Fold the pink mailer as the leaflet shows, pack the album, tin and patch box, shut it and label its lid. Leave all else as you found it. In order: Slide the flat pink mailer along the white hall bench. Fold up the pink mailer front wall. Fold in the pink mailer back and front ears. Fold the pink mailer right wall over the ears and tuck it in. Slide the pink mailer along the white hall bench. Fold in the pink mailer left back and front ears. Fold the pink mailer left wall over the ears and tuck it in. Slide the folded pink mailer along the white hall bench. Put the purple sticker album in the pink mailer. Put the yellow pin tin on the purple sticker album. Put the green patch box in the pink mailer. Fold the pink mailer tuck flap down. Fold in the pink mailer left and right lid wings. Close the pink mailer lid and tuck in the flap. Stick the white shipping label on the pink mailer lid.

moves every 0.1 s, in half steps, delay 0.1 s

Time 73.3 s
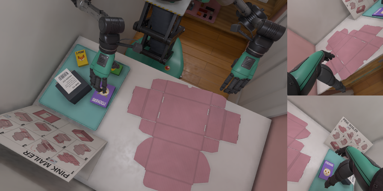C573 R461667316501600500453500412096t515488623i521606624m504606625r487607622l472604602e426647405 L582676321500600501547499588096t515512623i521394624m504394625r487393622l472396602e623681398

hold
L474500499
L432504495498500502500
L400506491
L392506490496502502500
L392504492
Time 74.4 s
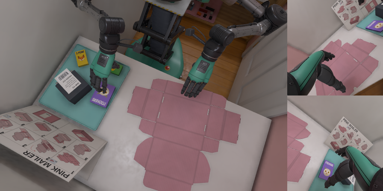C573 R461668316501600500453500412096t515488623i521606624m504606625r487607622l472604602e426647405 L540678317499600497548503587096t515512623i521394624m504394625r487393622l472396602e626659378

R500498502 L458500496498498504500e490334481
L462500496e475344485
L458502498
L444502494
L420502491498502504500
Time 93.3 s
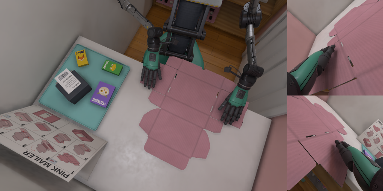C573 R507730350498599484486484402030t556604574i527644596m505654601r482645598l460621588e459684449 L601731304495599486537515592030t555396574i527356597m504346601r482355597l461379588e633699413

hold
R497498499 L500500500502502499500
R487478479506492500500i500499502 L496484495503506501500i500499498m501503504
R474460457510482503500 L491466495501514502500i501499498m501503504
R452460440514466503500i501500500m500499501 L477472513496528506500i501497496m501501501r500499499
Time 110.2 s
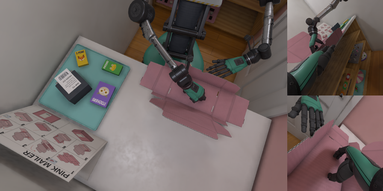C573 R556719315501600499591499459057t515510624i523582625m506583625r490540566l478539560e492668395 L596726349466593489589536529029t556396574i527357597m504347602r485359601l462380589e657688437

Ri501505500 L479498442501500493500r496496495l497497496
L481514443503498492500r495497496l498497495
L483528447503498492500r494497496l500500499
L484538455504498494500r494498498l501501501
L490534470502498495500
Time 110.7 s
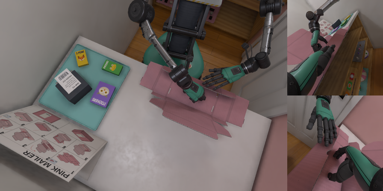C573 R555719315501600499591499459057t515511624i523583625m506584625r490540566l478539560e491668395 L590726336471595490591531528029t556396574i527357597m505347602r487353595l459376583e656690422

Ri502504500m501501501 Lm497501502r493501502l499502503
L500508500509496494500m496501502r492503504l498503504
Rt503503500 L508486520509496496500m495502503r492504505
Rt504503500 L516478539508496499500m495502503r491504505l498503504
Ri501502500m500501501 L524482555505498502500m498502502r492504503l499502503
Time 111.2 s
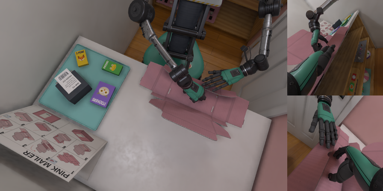C573 R556719315501600499591499459058t514510624i525584625m507584625r490540566l478539560e491668395 L590725337469594488590533527029t556396574i527357597m504346602r482352594l460377585e656689425

L527500562504498505500m501501500r495504504l501500500e509490570
Ri500502500m499501501 L527518562502500506500m502499499r497503502l501499498e499492574
Rt504503501i500501500 L526506550503498501500m501499499r498501500l501500500
L526474533503494497500r498499498l500501501
Rt504504501 L528440517506490493500r504497496
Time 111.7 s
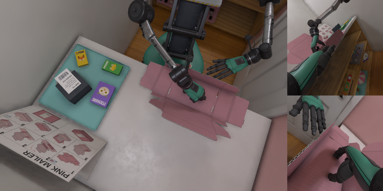C573 R556719315501600499591499459058t514510624i524584625m507583625r490540566l478539560e492668395 L597723351466593487588537529029t556396574i527357597m504346602r476359602l461379588e658686441

R495532504503500501500 L528418506507488491500r506496496l499498497
Rt505504501i500501501 L522412478509480496500r504496496
Ri500500501 L513418445514470503500r502496496
Rm499501501 L508424423518464508500r501497496l500497496
Rt505503500i500501500 L508428417518460508500r501496495
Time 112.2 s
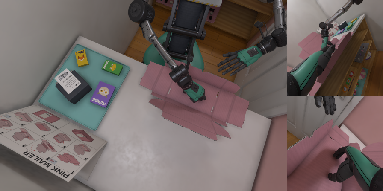C573 R556719315500600499592499460058t514511625i524584626m506583625r490540566l478539560e492668395 L602705348470595489584531545029t556396574i527357597m504347602r481357600l460380589e663682439

Rt502505500i500499500m500498500l501500499 L508428417516460509500r500498497
Rt502510499i499496499m500495499r500500497l501500497 L507428420514460509500r500500499
Rt502515499i499494500m500493499 L504448440511470506500r500501501
Rt502514499m500494499r500500497 L501478471
Rt502511499m500499500r500500497l501500497
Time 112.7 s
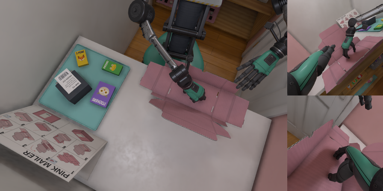C573 R556719315500600499592499460056t513510624i523584625m506579625r490540564l479539558e492668395 L604686329467594492562528574029t556396574i527357597m504347602r482355597l461380589e667680420

Rt502507500i500495500m500502501
Rt502505500i500496500m500504501r500500497
Rt502503500i500497500r500501498l500501499
Rt502503500m500503500
R494532502t502502500i500498500m500503500r500501501l500501501 L499506492
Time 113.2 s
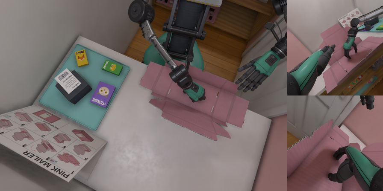C573 R556719315501600499591499460055t513511624i523584625m506579625r490541560l479540554e492668395 L604686329467594492561528574029t556396574i527357597m504347602r482355597l461380589e667680420

Rr500500502l500500502
Rm500502500r500500503
Rt502502501l500499502
Rr500500502
Rm500502501l500500502
Rl500500501 Lt507505503i499503504m500501501r500501501
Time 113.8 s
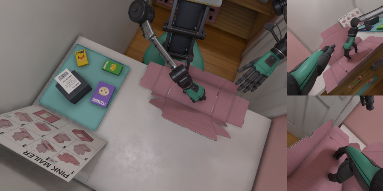C573 R556719315501600499591499460057t513510624i523583625m506581625r490541563l479539557e492668395 L604686328467594492561528574029t556396574i527357597m504347602r482355597l461380589e667680419

Rr500500501 Lt521527517i498512513m501510509r501516513l499501500
Lt518556535i498521519m502523517r503561523l504531516
Lt490582545i498528521m502536519r506596495l513569505
Lt444592535m501536514r507585456l517576474
Lt447564517i499514507r500545448l510549458
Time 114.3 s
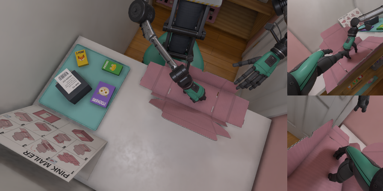C573 R556719315500600499591499460057t513510624i523583625m506581625r491541564l478539558e492668395 L604686328467594492561528574067t568461616i525381618m506377622r492436611l472431603e667680419

Lt460535501i499510504m500511502r500510472l507515467
Lt486514497r502501493l504501489
Lt492506498r501500497l502500495
Rt502501500i500499500 Li500497499l501499496e478522498
Le451544496
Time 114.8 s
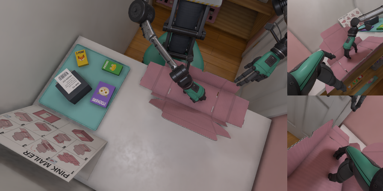C573 R556719315500600499591499460057t513510624i523583625m506581625r491541564l478539558e492668395 L604686328467594492561528574096t516513623i523399626m506393625r490460568l479462562e665682419

Rl500500501 Le437554493
Le431550489
Le428546488
Le427540484
Le433532484
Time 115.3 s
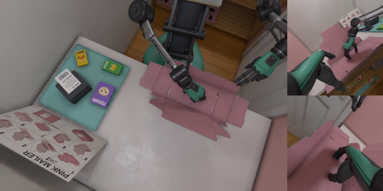C573 R556719315501600499591499460057t513510624i523583625m506581625r490541564l478539559e492668395 L604686328467594492561528574096t515513623i523396625m506393625r490460566l479461559e651692417

hold
hold
L500502496
hold
hold
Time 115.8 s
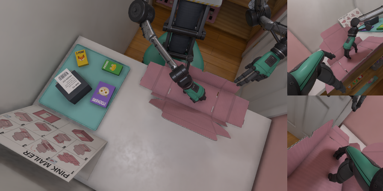C573 R556719315501600499591499460057t513510624i523583625m506581625r490541564l478539559e492668395 L604686328467594492561528574096t515513623i523396625m506393625r490460566l479461559e642696415

L491514456509484501500t500495502i500503501m500504500e487500473
L481526415519468503500t500494502i500502501m500502500e478498444
L476532393523460504500t500484504i500507502m500507501r500499498l500500498e472494429
L476534393522458502500t500499500i500501500m500503500r500499500l500500501e469490428
L477532395520458503500t500492502i500502501m500505501r500500499l500500499e463488429
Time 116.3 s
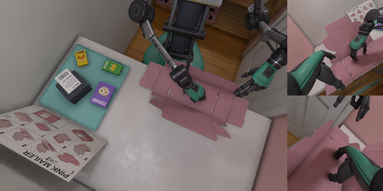C573 R556719315501600499591499460057t513510624i523583625m506581625r490541564l478539559e492668395 L601691315466594496546520587093t515506625i523399626m506397625r490460566l479461559e639696406

L477532395520458503500t500506498i500497499m500500499r500500501l500500501
L479532394520458501500
L478536397520460501500i500499499
L474548413515466500500
L472562436511476500500t500501500
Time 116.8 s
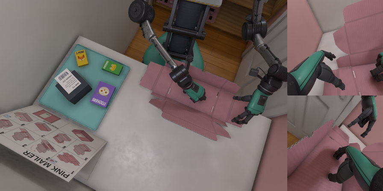C573 R556719315501600499592499460057t513510624i523583625m506581625r490541564l478539559e492668395 L595699289465594503512502599092t515507624i523399626m506399625r490460566l478461559e628690387

L464570465504486500500
L459568489
L450550509
L450526520496500501500
L462512524483500507500e509524544
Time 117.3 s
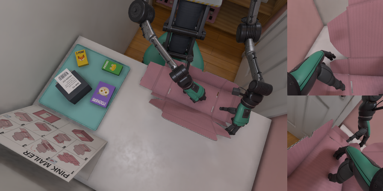C573 R556719315501600499592499460057t513510624i524583625m506581625r490541564l478539559e492668395 L585714282464593504501496600094t515508624i523399625m506399625r490460566l478461559e620690384

L477508524471500514500e528532564
L493508525460500518500e530536581
L502510521455500522500e522534586
L506514515461500520500
L506522510471500514500
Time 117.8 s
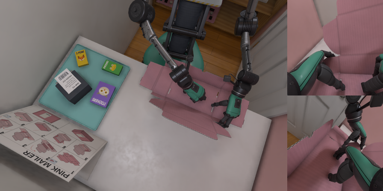C573 R556719315501600499591499460057t513510624i523583625m506581625r490541564l478539559e492668395 L580715288453586479499524597094t515508624i523398625m506399625r490460566l478461559e625698401

L506530504482500509500i500501501
L503542503490500506500i500501501
L498546501494500502500t496500500i500502501
hold
Lt491502499i499504501
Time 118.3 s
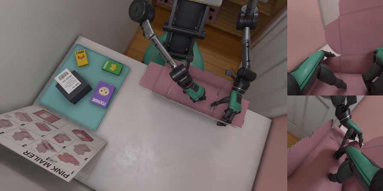C573 R556719315500600498591499459057t513510624i523583625m506581625r490541564l478539559e492668395 L582715290446577465497539592093t521506625i525396625m506399625r490460566l478461559e629699408

Lt490502498i498505501
Lt489503498
R493524503r500500501 Lt488503498
R490490513t502498501i501502501m501504501e474496504 Lt487503498i497505501
R487450520t503492501i501506501m501508501 Lt485503498
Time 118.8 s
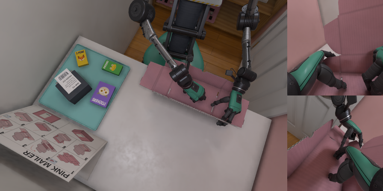C573 R556719315500600498591499459057t512511624i523584625m506582625r490541565l478539559e492668395 L582715290446577466497538592092t521506624i525398625m506399625r490460566l478461559e629699408

R487414520t501489500i500510500m500511500l501500501 Lt484503498
R487408520502502499500i500508500 Lt484502498
R480428521504512494500t500495500 L493544499t483502498
R471448518504524490500i500502500 Li499503501
R457470517505536485500t500499500 Lt482502497
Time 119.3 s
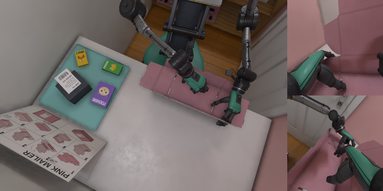C573 R552701322502600499590498456078t515500624i524594626m506594625r491541565l479539560e481665397 L581715290446577467497538593093t519507624i523399625m506399625r490460566l478461559e628699408

R449484518505546481500
R447494519506550478500 Lt481502497
R449496518506550478500 Lt481502497i499503501
R450496516504548479500 Lt481502497
R450498516505548481500 Lt480502497
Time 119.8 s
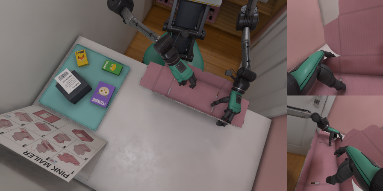C573 R541695328519598499565487425080t515499624i524594626m506594625r491541566l479539560e466671411 L581715289445577467496538593093t518507624i523399625m506399625r490460566l478461559e628699408

R451498518505548481500
R453498517504548479500
R453498517504548479500e470510559 Lt480501496
R453496517507550480500 Lt480500496i500503501
R451496518507550480500
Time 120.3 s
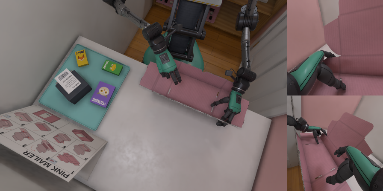C573 R527693335536593489519481404080t515499624i524594626m506594625r491541566l479539560e455675431 L581715289445577467496537593093t517507624i523399625m506399625r490460566l478461559e628700408

R453498517504548479500 Lt480499497i500504501
R454498519504548479500 Lt480498498
R457498517505546481500 Lt481496498
R473500507504530490500 Lt482496498i500504501
Lt483495498
